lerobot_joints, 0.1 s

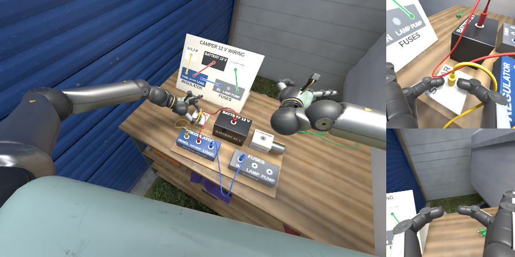R joints 83 52 -100 124 -30 -94 -136, 640 -257 296, 92 -36 -17, -37 -93 -4, 24, tips 0 -21 129, 23 101 131, 0 20 130, -23 102 129. L joints 64 45 -90 81 -28 26 139, 610 88 69, 17 -82 -55, -98 -20 0, 21, tips 0 20 129, 23 -103 129, 0 -18 131, -23 -103 129. Torso joints 803. Base. Head 13 56. Camera 125 16 678, 54 12 -83, 22 -98 0
{"right_j1.pos": 83.2, "right_j2.pos": 51.7, "right_j3.pos": -100.2, "right_j4.pos": 124.1, "right_j5.pos": -30.2, "right_j6.pos": -93.7, "right_j7.pos": -136.2, "right_grip.pos": 19, "right_thumb_x.pos": 0.0, "right_thumb_y.pos": -21.5, "right_thumb_z.pos": 128.8, "right_index_x.pos": 23.0, "right_index_y.pos": 100.5, "right_index_z.pos": 131.0, "right_middle_x.pos": 0.0, "right_middle_y.pos": 19.7, "right_middle_z.pos": 130.3, "right_ring_x.pos": -23.0, "right_ring_y.pos": 102.3, "right_ring_z.pos": 129.3, "left_j1.pos": 64.1, "left_j2.pos": 45.0, "left_j3.pos": -89.8, "left_j4.pos": 80.9, "left_j5.pos": -27.7, "left_j6.pos": 25.6, "left_j7.pos": 138.6, "left_grip.pos": 17, "left_thumb_x.pos": 0.0, "left_thumb_y.pos": 20.2, "left_thumb_z.pos": 128.8, "left_index_x.pos": 23.0, "left_index_y.pos": -102.7, "left_index_z.pos": 129.0, "left_middle_x.pos": 0.0, "left_middle_y.pos": -18.5, "left_middle_z.pos": 130.9, "left_ring_x.pos": -23.0, "left_ring_y.pos": -103.0, "left_ring_z.pos": 128.9, "t1.pos": 803.3, "forward.pos": 0.0, "left.pos": 0.0, "turn_left.pos": 0.0, "pan.pos": 12.8, "tilt.pos": 56.1}

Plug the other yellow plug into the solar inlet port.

{"right_j1.pos": 83.2, "right_j2.pos": 51.7, "right_j3.pos": -100.2, "right_j4.pos": 124.1, "right_j5.pos": -30.2, "right_j6.pos": -93.7, "right_j7.pos": -136.2, "right_grip.pos": 19, "right_thumb_x.pos": 0.0, "right_thumb_y.pos": -21.7, "right_thumb_z.pos": 128.7, "right_index_x.pos": 23.0, "right_index_y.pos": 103.8, "right_index_z.pos": 127.8, "right_middle_x.pos": 0.0, "right_middle_y.pos": 20.3, "right_middle_z.pos": 130.2, "right_ring_x.pos": -23.0, "right_ring_y.pos": 102.1, "right_ring_z.pos": 129.6, "left_j1.pos": 64.4, "left_j2.pos": 45.3, "left_j3.pos": -89.5, "left_j4.pos": 81.5, "left_j5.pos": -28.2, "left_j6.pos": 25.5, "left_j7.pos": 139.0, "left_grip.pos": 16, "left_thumb_x.pos": 0.0, "left_thumb_y.pos": 20.0, "left_thumb_z.pos": 128.9, "left_index_x.pos": 23.0, "left_index_y.pos": -102.6, "left_index_z.pos": 129.1, "left_middle_x.pos": 0.0, "left_middle_y.pos": -18.5, "left_middle_z.pos": 130.8, "left_ring_x.pos": -23.0, "left_ring_y.pos": -102.9, "left_ring_z.pos": 129.0, "t1.pos": 803.3, "forward.pos": 0.0, "left.pos": 0.0, "turn_left.pos": 0.0, "pan.pos": 12.8, "tilt.pos": 56.1}
